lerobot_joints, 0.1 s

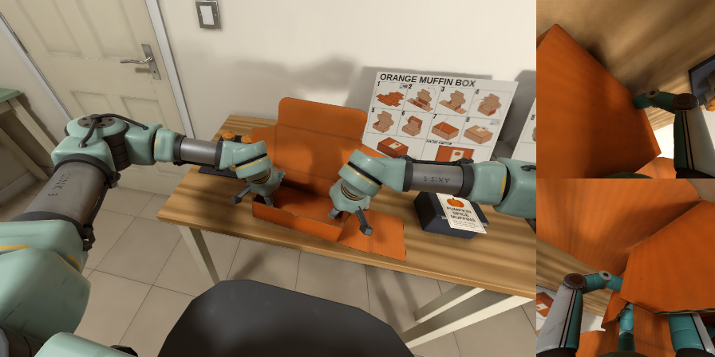R joints 89 26 -102 109 -148 94 154, 541 -88 28, 41 -3 -91, 6 100 0, 1, tips 0 -10 131, 5 5 131, -6 5 132. L joints 87 35 -101 111 -150 85 141, 560 132 21, 47 -5 -88, 15 99 2, 21, tips 0 19 131, 16 -10 133, -16 -10 132. Torso joints 285. Base. Head 14 44. Camera 104 22 524, 70 17 -70, 24 -97 0
{"right_j1.pos": 89.5, "right_j2.pos": 26.1, "right_j3.pos": -101.6, "right_j4.pos": 109.3, "right_j5.pos": -147.6, "right_j6.pos": 94.3, "right_j7.pos": 153.6, "right_grip.pos": 0, "right_thumb_x.pos": 0.0, "right_thumb_y.pos": -9.6, "right_thumb_z.pos": 130.7, "right_index_x.pos": 4.8, "right_index_y.pos": 5.5, "right_index_z.pos": 131.4, "right_middle_x.pos": -5.9, "right_middle_y.pos": 5.5, "right_middle_z.pos": 131.6, "left_j1.pos": 86.9, "left_j2.pos": 35.1, "left_j3.pos": -101.0, "left_j4.pos": 111.3, "left_j5.pos": -150.1, "left_j6.pos": 84.5, "left_j7.pos": 141.3, "left_grip.pos": 15, "left_thumb_x.pos": 0.0, "left_thumb_y.pos": 18.5, "left_thumb_z.pos": 131.0, "left_index_x.pos": 16.1, "left_index_y.pos": -9.7, "left_index_z.pos": 132.8, "left_middle_x.pos": -15.9, "left_middle_y.pos": -9.5, "left_middle_z.pos": 132.4, "t1.pos": 285.1, "forward.pos": 0.0, "left.pos": 0.0, "turn_left.pos": 0.0, "pan.pos": 14.0, "tilt.pos": 43.9}

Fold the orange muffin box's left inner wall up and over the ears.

{"right_j1.pos": 89.0, "right_j2.pos": 26.0, "right_j3.pos": -101.9, "right_j4.pos": 108.8, "right_j5.pos": -147.6, "right_j6.pos": 94.0, "right_j7.pos": 153.4, "right_grip.pos": 0, "right_thumb_x.pos": 0.0, "right_thumb_y.pos": 1.2, "right_thumb_z.pos": 124.0, "right_index_x.pos": -8.2, "right_index_y.pos": -4.4, "right_index_z.pos": 118.5, "right_middle_x.pos": 8.1, "right_middle_y.pos": -4.8, "right_middle_z.pos": 119.0, "left_j1.pos": 86.9, "left_j2.pos": 34.8, "left_j3.pos": -101.0, "left_j4.pos": 111.1, "left_j5.pos": -150.2, "left_j6.pos": 84.6, "left_j7.pos": 141.4, "left_grip.pos": 12, "left_thumb_x.pos": 0.0, "left_thumb_y.pos": 20.0, "left_thumb_z.pos": 132.5, "left_index_x.pos": 11.6, "left_index_y.pos": -6.7, "left_index_z.pos": 132.8, "left_middle_x.pos": -12.1, "left_middle_y.pos": -6.6, "left_middle_z.pos": 132.4, "t1.pos": 284.9, "forward.pos": 0.0, "left.pos": -0.1, "turn_left.pos": 0.0, "pan.pos": 14.1, "tilt.pos": 43.9}
